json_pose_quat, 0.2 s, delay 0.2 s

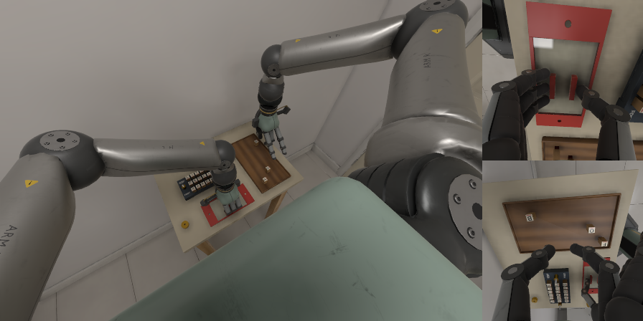R 474 -364 953, 1 -1 -100, -100 -1 -1, 21, tips 0 -20 145, 23 102 129, 0 19 147, -23 99 133. L 364 -130 823, 0 1 -100, 100 0 0, 37, tips 0 28 145, 23 -26 147, 0 -27 147, -23 -26 147. Base. Head -31 56. Camera 116 -40 1499, 48 -29 -83, -52 -85 0
{"right": {"position": [0.474, -0.364, 0.953], "rotation": [0.000, 0.709, -0.705, 0.006], "gripper": 0.021, "thumb": [0.000, -0.020, 0.145], "index": [0.023, 0.102, 0.129], "middle": [0.000, 0.019, 0.147], "ring": [-0.023, 0.099, 0.133]}, "left": {"position": [0.364, -0.130, 0.823], "rotation": [0.004, -0.709, -0.706, -0.003], "gripper": 0.037, "thumb": [0.000, 0.028, 0.145], "index": [0.023, -0.026, 0.147], "middle": [0.000, -0.027, 0.147], "ring": [-0.023, -0.026, 0.147]}, "base": [0.000, 0.000, 0.000], "head": [-0.548, 0.972]}

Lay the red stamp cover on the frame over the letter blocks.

{"right": {"index": [0.023, 0.103, 0.130], "middle": [0.000, 0.018, 0.147], "ring": [-0.023, 0.103, 0.129]}, "left": {"gripper": 0.019, "thumb": [0.000, 0.004, 0.137], "index": [0.023, -0.014, 0.144], "middle": [0.000, -0.014, 0.144], "ring": [-0.023, -0.014, 0.144]}}
